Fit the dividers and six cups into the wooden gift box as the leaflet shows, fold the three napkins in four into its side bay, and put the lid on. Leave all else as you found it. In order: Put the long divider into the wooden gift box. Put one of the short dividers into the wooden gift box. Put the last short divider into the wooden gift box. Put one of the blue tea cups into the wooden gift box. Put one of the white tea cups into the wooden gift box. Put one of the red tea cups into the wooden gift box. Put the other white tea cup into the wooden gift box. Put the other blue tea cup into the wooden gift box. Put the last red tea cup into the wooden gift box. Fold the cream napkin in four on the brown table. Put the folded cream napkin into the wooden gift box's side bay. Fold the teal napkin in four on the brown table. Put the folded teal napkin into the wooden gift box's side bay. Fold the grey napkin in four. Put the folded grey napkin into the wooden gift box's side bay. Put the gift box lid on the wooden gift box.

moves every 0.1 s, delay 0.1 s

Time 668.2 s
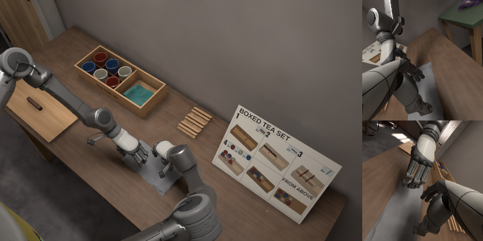C556 R471805405498600503435496576071t511507634i525594635m507595635r488595631e499708313 L440805405504600499416504554070t512492634i525406635m507406635r489405631e352701440

R496501513499486499500 L509502492500515502500e520507495
R494503512499488499500 L510503492500513502500e520509495
R491507511499493499500 L511506492500507501500
R488508509 L512507491
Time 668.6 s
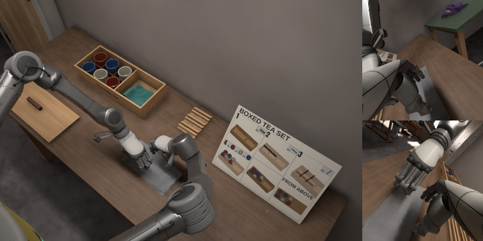C556 R469806410499600501425498566071t511507634i525595635m507595635r488595631e495712321 L444807402501600499425502566070t512492634i525406635m507405635r489405631e359704438

R487509507 L512509490
R488508506 L511509492500500500500
R489507504 L509507493
R493504503 L506504495
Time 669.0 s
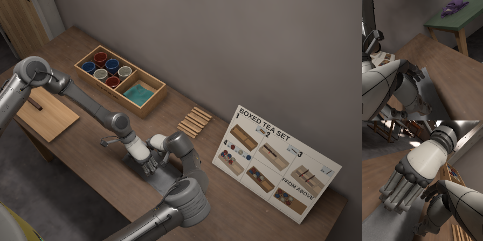C556 R464810413499600501425498566071t511507634i525595635m507595635r488595631e493714325 L449811399501600499425502566070t512492634i525406635m507405635r489405631e365707436

R495501501 L502502497
L500500499
R499499499
hold
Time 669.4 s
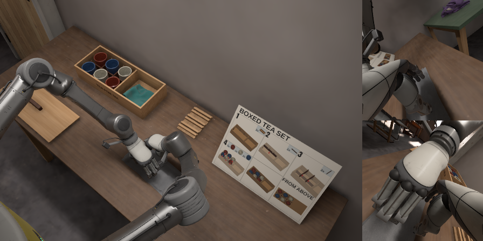C556 R463811414499600501425498566071t511507634i525595635m507595635r488595631e493715326 L450811399501600499425502566070t512492634i525406635m507405635r489405631e366708435

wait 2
R499502499 L499502499
R499504499 L499504499
R499507499 L499507499
R500510499 L499510500
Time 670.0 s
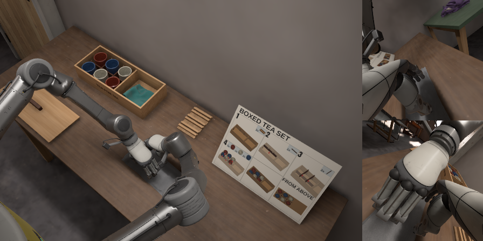C556 R463812414499600501425498566071t511507634i525595635m507595635r488595631e493717326 L450813399501600499425502566070t512492634i525406635m507405635r489405631e366710436

R500511499 L500512500
R499510500 L500511499
R499508499 L499508499
R499506499 L499505499
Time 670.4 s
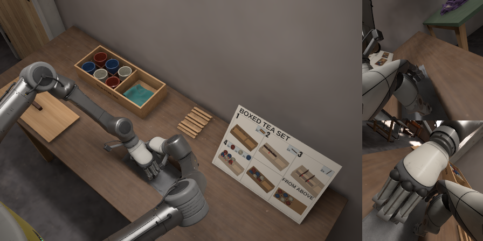C556 R463818414499600501425498566071t511507634i525595635m507595635r488595631e493720327 L450818399501600499425502566070t512492634i525406635m507405635r489405631e367714436

R499504499 L499504499
R499504499 L499504499
R499503499 L499503500
R499502499 L499502499
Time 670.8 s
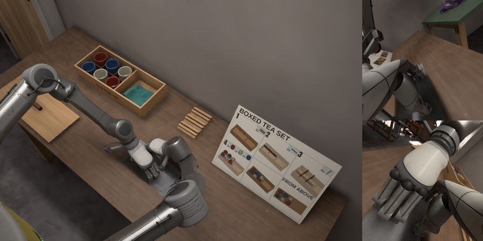C556 R463820413499600501425498566071t511507634i525595635m507595635r488595631e492722327 L450820399501600499425502566070t512492634i525406635m507405635r489405631e367716436

R499501499t500502500i500498500m500499500r500498500 L499501499
R499501499t500508500i500495500m500497500r500495500 L499502499
Rt500514499i499492500m500495499 Lt500501499
R500501500t500512499r500495500
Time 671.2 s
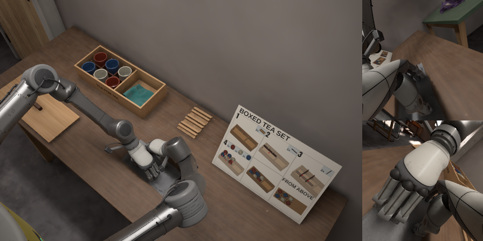C556 R463820413499600501425498566066t512510634i525591635m507593635r488591631e492722327 L450820399501600499425501566071t511493634i525406635m507405635r489405631e368716436

Rt500508499i500495500m500495500r500494500
Rt500503500i500496500m500495501r500492500
Rt500501500m500495500r500493500
Rr500495500
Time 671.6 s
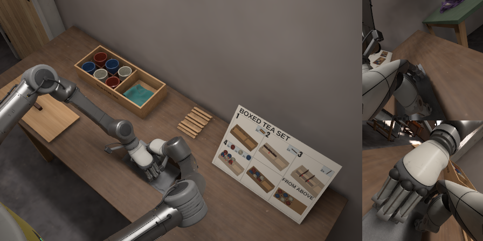C556 R463820414499600501425499566051t513518634i524584636m507586635r488582632e492723327 L450820399501600499425502566071t512493633i525406635m507406635r489405631e367716436

Ri500498500m500497500r500496500
Lt500500501
Lt500497501i500502500m500501500r500501500
Rr500501500 Lt500495500i500503500r500505500
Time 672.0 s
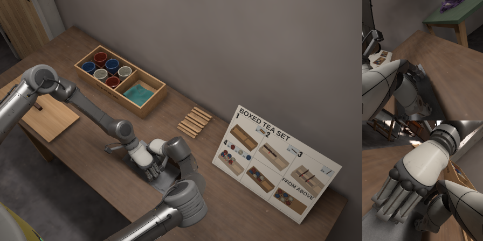C556 R463820414499600501425499566049t513518634i524583636m507583635r488578632e492723327 L450820399501600499425501566071t511493634i525406635m507406635r489405631e367716436

R499501499t500499500i501501500m500501500r500504500 L499502499501500500500t501489500i500506500m500502500r500507500
Ri501502500m500502500r500507500 Lt501484499i499507500m500504500r500505500
Lt501487499i499508500m500505500r500504500
Ri500502500 Lt500494499m500505500r500504500
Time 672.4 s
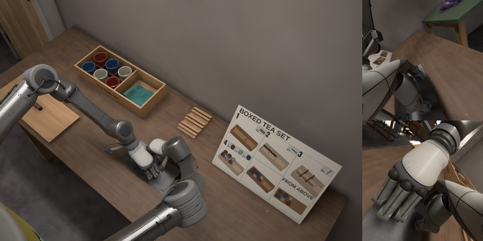C556 R463820414499600501425498566051t513517634i525584636m507584635r488584632e492723327 L450820399501600500425501566055t513481634i525411635m507408635r489411631e368716436

Rt500500501i500501500m500499500r501500500 Lt499498500i500505500m500504500r500505500
Rm500499500r500499500 L499501500500500501500t499502500i500502500m500502500r500502500
Lt498507501i500498500m500499500r500497500
Ri500499500 Lt498510500i500496500m500498500r500494500
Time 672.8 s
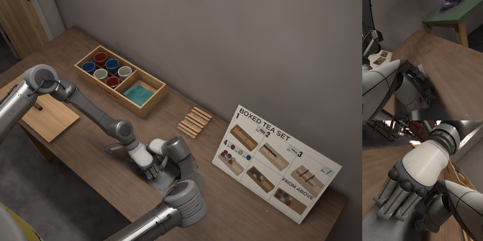C556 R463820414499600501425499566051t513517634i525585635m507584635r489585631e492722327 L450820399501600499425501566049t514479633i524414635m507412635r489416631e368716436

R500501499500500500500 Lt498509500i500495500m500497500r500494500
Lt499508500r500497500
Li501496501m500498501
Lt499503501
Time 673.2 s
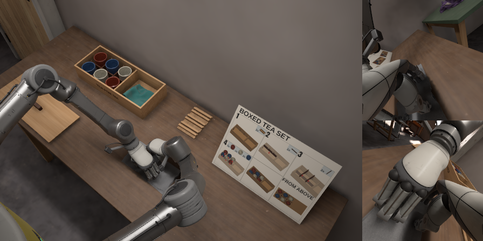C556 R463820414500600501425499566050t513517634i525584636m507584635r488584632e492722327 L450820399501600500425501566062t512489634i524411635m507410635r489409631e368716436

Rt500502500i500499500m500499500r500499500 Lt500499501i500500501m500500501r500501500
Lt500495500i500502500m500501500r500504500
Lt501489499i500505499m500502499r500506500
Rt500502499 Lt501484498i500508499m500504499
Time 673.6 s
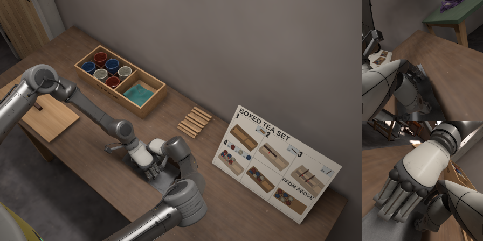C556 R463820414500600501425499566049t513518634i525583636m507583635r488584632e492722327 L450820399501600500425501566061t512488634i525411636m507410635r489412631e368716436

Ri500499500m500499500r500499500 Lt501485498i499509499m500505499r500503500
R499501499t500505500i500497500r500496500 Lt500490499i499508500m500505500r500504500
Rt501510499i499494499m500497499r500494500 Lt499497500m500504500r500506500
Rt501515498i499492499m500496499 Lt499501501m500504501r500506500
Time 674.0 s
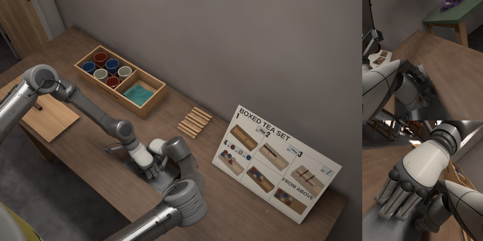C556 R463820414499600501425499566046t514520634i525581635m507582635r488581632e492722327 L450820399501600500425501566038t515472633i524419635m507416634r489417631e368716436

Rt501512498m500496499r500496500 Lt499502501i500502500r500505500
Rt500505499m500497500r500496500 Lt499503500i501500500m500501500r500501500
Rt499499501m500497501r500496500 Lt499506500i501497500m500498500r500495500
Rt499497501r500496500 Lt498509500i501495500m500496500r500492500
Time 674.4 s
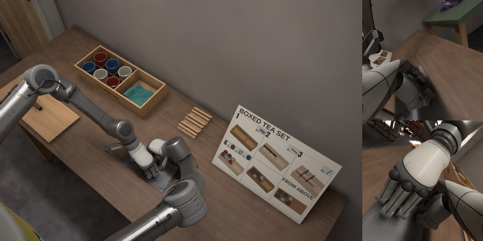C556 R463821414499600501425499566028t516532632i524575635m506577635r489574632e492723327 L450820399501600500425501566041t514476633i525420635m507418635r489421631e368716436

Rt499497501 Lt499508501
Rt499497501m500499500r500497500 Lt499507501i500495501
Ri501500501 Lt499503501i500498501m500500501r500501500
Rt499496501i501501501m500501500r500501500 Lr500501500
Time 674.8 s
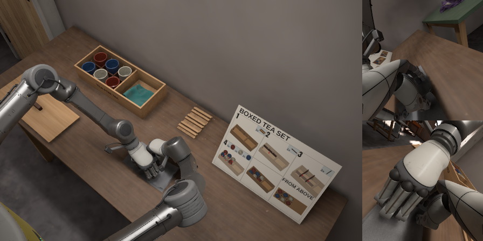C556 R463820414499600501425499566029t515530633i524574635m506576635r489571632e492723327 L450820399501600500425501566051t513483634i525416635m507415635r489415631e368716436

Rt499494500i501503500m500502500r500506500
Rt499492500i500505500m500504500r500509500 Lt500499500m500501500
Ri500505500
Rt499494501r500504500
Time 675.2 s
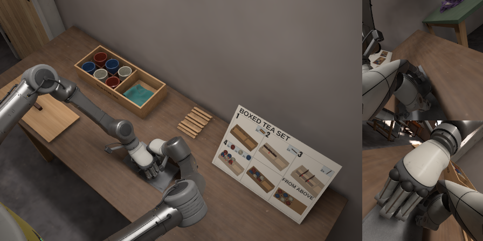C556 R463820414499600501425499566038t514524633i525579635m506579635r489579632e492723327 L450820399501600500425501566051t513484635i525417636m507416636r489416631e368716436

Ri500501500m500500501r500501500 Lt500498500i500501500m500502500r500502500
Rm500499500 Lt500496500i500502500m500501500r500504500
Ri500499500m500499500r500499500 Lt501490498i500505499m500503499r500506500
Lt501485498i499508499m500504499
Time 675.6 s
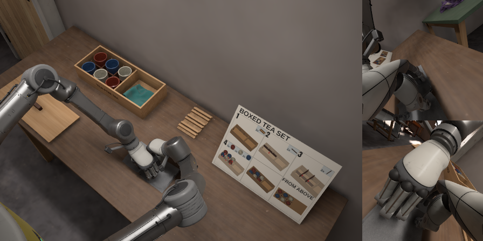C556 R463820414499600501425499566040t514522634i525579635m506579635r488580632e492722327 L450820399501600500425501566042t514477634i525419635m507418635r489421631e368716436

Rt500499500m500499500r500498500 Lt501485497i499509499m500505499r500504500
Rt500502500r500497500 Lt500490498i500508499m500505499r500503500
Rt500507499i500497499m500498499r500495500 Lt499496500m500504500r500504500
Rt501513498i499494499m500497499 Lt499501501i500502500r500504500
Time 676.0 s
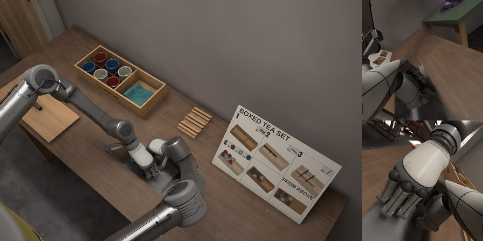C556 R463820414499600501425499566038t514524634i525578635m506578635r489576632e492722327 L450821399501600500425501566026t516467632i525426634m507423634r489425631e368716436

Rt501514497i499493499m500496499r500497500 Lt499502501r500504500
Rt500510498i500494500m500496500r500498500 L498501499t499504501i500499501r500501500
Rt499504500m500497500r500497500 Lt499506501i500497501m500499501r500497500
Rt499499501i500499500r500497500 Lt499508501i500496501m500498501r500494500
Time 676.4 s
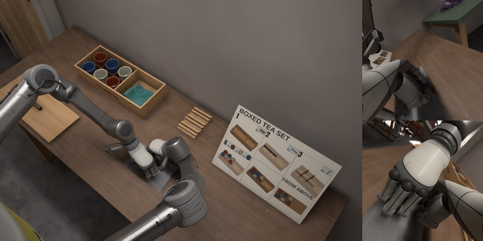C556 R463821414499600501425499566019t516537632i525571635m506573634r489572632e492723327 L450820399501600500425501566029t515470633i524426635m507424635r489427631e368716436

Rt499497501m500498500r500496500 Lt499507501i500495501
Rt499497501 Lt499506501i501495501r500497500
Rt499497501i500500501m500499501r500498500 Lt500503500i501497500m500500501r500501500
Rt499496501i500501501m500501501r500501500 Lt500501500i501498500r500501500
Rt499494501i501503501m500503501r500505500 Lm500501500
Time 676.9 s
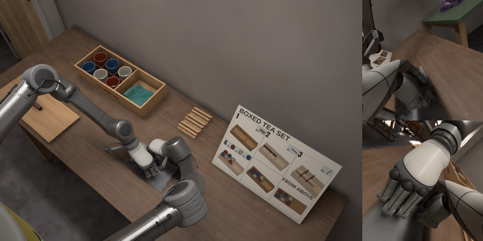C556 R463820414499600501425499566022t516534633i524571635m506572635r489569632e492723327 L450820399501600500425501566037t514476634i525423635m507423635r489423631e368716436

Rt499492501i501504500m500504500r500507500 Li500498501r500501500
Rr500506500 Lt500494499i500502500m500502499r500504500
Rt499494501i500503500m500503500 Lt501488498i499505499m500504499r500505500
Ri500501500m500500501r500500499 Lt501485497i499507498m500505499r500504500
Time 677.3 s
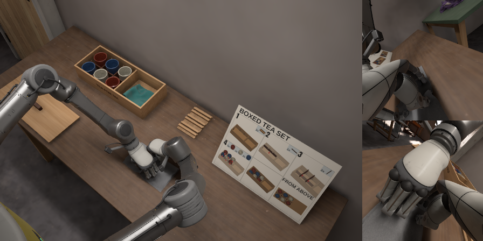C556 R463820414499600501425499566030t515529634i525575635m506575635r489576632e492722327 L450820399501600500425501566033t515474634i525424635m507424635r489426631e368716436

Ri500499500m500499500r500499500 Lt500489498i499507499r500503500
Rt499496501 Lt500493499m500503500r500503500
Lt499499500r500503500
Lt499502500m500502500r500503500
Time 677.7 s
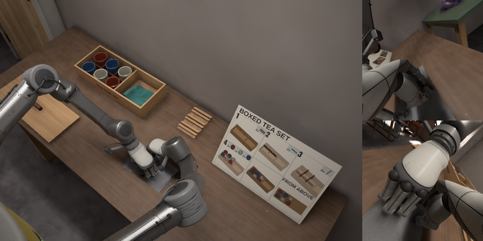C556 R463820414499600501425499566032t515527634i525574635m506575635r489575632e492722327 L450821399501600500425501566016t517462632i524431634m507428634r489430631e368716436

Lt499503501i501500501r500503500
Lt499504501i501499501
Li501498501m500501501
Lr500502500
Lt499502501
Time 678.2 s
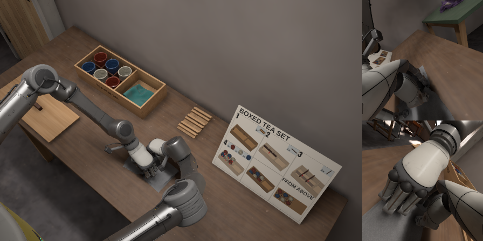C556 R463820414499600501425499566032t515526634i525574635m506575635r489575632e492722327 L450820399501600500425501566021t516468634i525431635m507430635r489434632e368716436

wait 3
Rt500501500i500501500r500498500
Rt500506499i499498500m500499500r500495500 L499502499500500500500i500499501m500501500r500496500
Rt501512497i499495499m500497499 Lt500498500r500499500
Rt501515496i499492498m500496499 Lt500493498i500502499m500502499r500501500
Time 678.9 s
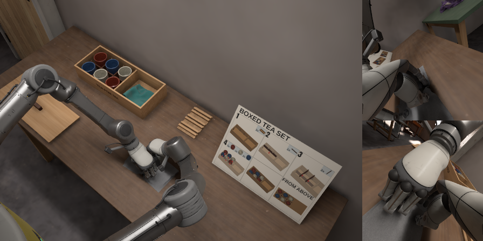C556 R463820413499600501425499566025t515531633i524573635m506574635r489571632e492722327 L450820399501600500425501566020t516467634i524431635m507430635r489432632e368716436

Rt501511497m500496499r500498500 L498502500499500500500t501487497i500506499m500504499r500503500
R500500499500500501500t500506499r500498500 Lt501488497i499506499r500503500
Rt499503500i500497500m500498500r500498500 Lt500492498
Rt499503500i500497500m500498500r500498500 Lt500494498i500503499m499503499r500502500
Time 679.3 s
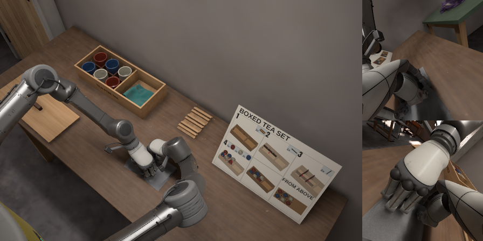C556 R463821413498600501425498566012t517541631i524568634m506570634r489569632e492723327 L450821399501600499425502566006t517457632i524436634m507433634r489435632e367716436

R499499499501500500500t499504499i500496500m500497500r500498500 L499501499500500499500t500495499i500503499m499503500r500502500
Rt499505499i500495499m500497500r500497500 Lt500495499i500503499
Rt499505499 Lt500495498i500503499m500503499
Rt499504499i500496499m500498500r500498500 Lt500494498i500504499m500503499r500502500
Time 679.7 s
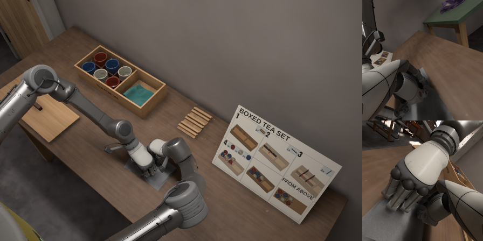C556 R463821413498600502425497566007t518543631i524565634m506567634r489565632e493723327 L450821399502600499425503566003t518456632i524437634m506435634r489437632e366717436

R500500500501500501500t499505499i500496500m500498500r500498500 Lt500495498
Rt499505498i499495499m500497499r500498500 L498501499499500500500t500495499
R500500499t500505499r500498500 Lt500495498
R499500499501500501500t500505499i499495499m500497500r500498500 L498501500499500499500t500494498
